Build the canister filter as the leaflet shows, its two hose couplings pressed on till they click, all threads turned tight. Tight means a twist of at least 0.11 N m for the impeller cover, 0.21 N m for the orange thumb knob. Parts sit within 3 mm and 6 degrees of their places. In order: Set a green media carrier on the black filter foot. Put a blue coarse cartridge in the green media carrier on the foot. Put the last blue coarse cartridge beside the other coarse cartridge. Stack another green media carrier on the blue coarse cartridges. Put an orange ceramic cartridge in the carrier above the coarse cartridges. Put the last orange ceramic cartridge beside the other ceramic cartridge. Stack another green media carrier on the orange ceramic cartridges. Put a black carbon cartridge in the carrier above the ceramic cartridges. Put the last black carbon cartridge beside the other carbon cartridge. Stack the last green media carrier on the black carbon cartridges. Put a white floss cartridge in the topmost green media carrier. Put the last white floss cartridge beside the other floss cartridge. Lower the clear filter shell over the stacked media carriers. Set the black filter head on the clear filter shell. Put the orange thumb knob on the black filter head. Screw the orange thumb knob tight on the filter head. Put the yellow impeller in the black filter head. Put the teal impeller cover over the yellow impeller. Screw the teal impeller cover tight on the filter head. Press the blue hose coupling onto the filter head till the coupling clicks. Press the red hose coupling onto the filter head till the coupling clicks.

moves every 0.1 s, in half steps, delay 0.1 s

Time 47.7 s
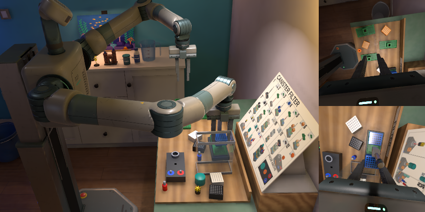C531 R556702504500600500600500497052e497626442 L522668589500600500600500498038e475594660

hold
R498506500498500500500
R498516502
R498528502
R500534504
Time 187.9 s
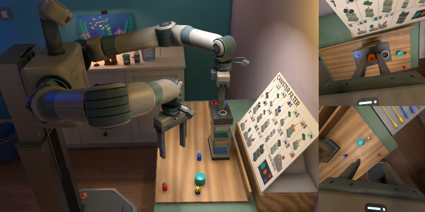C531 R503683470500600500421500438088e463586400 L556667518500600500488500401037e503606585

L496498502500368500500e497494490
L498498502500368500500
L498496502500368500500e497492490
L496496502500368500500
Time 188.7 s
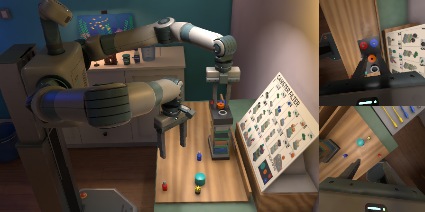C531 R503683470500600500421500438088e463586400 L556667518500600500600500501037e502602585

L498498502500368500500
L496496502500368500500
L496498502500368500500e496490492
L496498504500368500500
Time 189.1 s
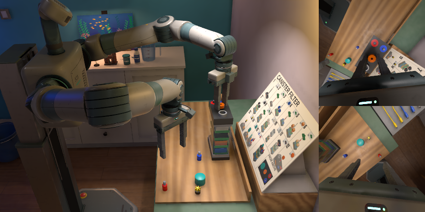C531 R503683470500600500421500438088e463586400 L556666518500600500569500572037e502600584

L498498502500368500500
L498496502500368500500e495488488
L498496502500366500500
L498498504500366500500
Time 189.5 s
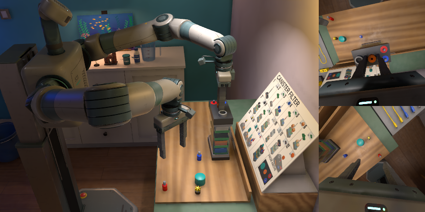C531 R503683470500600500421500438088e463586400 L556667518500600500497500600037e501597584

L496498502500368500500e493488490
L496498502500368498500
L498496502500368498500
L498498502498382500497e495488490
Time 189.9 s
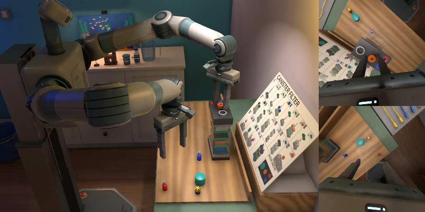C531 R503683470500600500421500438088e463586400 L556666518500600500426500567037e500594583

L498498504498456500496
L498498502500540500497
L496498502500602500500
L496500502500626500497e506524500
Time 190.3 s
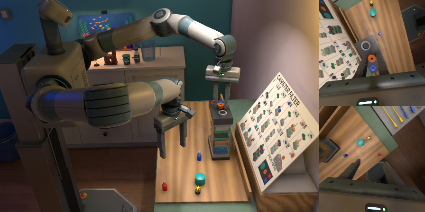C531 R503683470500600500421500438088e463586400 L556666518500600499405500532031e499592583

L496498504500632500500
L498498504500632500500
L498498504500632500500e506524498
L498498502500632500500
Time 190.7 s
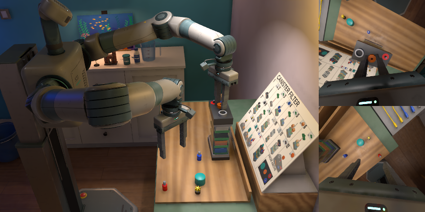C531 R503683470500600500421500438088e463586400 L556666518500600500460500591030e501595584

L498498502500632500500
L498498502500632500500e504518494
L498498502500632500500
L498498502500634500500
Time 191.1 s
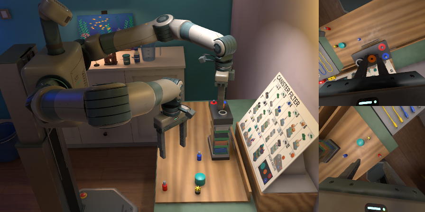C531 R503683470500600500421500438088e463586400 L556666518500600500537500593030e501599584

L498498502500634500500e504520494
L498498502500632500500
L496498502500632500500e502512496
L496498502500632500500
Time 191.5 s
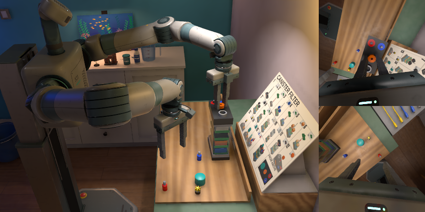C531 R503683470500600500421500438088e463586400 L556666518500600500588500547030e502601584

L496498502500634500500
L496498502500634500500e502514496
L496498502500632500500
L496498502500632500500
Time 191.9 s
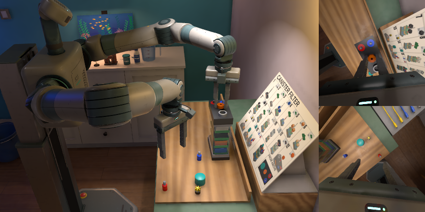C531 R503683470500600500421500438088e463586400 L556667518500600501592500460030e503603585

L496498502500632500500e502510496
L496498502500634500500
L496498502500632502500
L496498502500632502500e502514492
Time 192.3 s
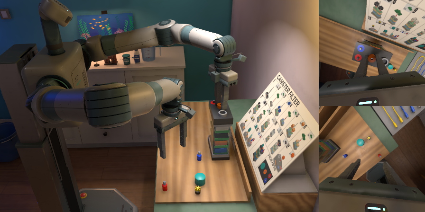C531 R503683470500600500421500438088e463586400 L556667518501600500535500406030e503604586

L496498502500632500500
L496498502500626500500
L496498502500588500500
L496498502500546500500
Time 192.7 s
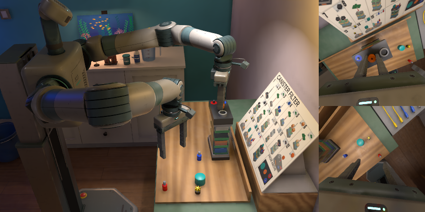C531 R503683470500600500421500438088e463586400 L556667518501600500458500409030e503606586

hold
hold
hold
hold
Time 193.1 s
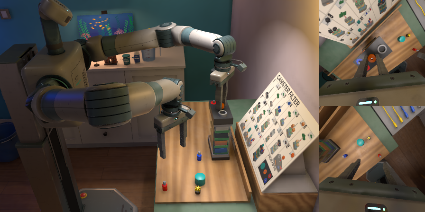C531 R503683470500600500421500438088e463586400 L556667518501600500441500419030e503607586

L496498504500456500508e498494494
L496498504500412500500
L496498504500380500500
L498498502500370500500e497494490
